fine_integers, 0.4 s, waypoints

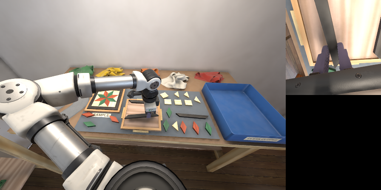R 597 -7 64, 1 0 -100, 99 15 1, 19. Base. Camera 251 4 547, 71 3 -71, 5 -100 0
59672,-718,6424,20431,23784,174,1884,0,0,0

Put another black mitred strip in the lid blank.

57291,-716,5500,20090,24036,69,1585,4,-19,1
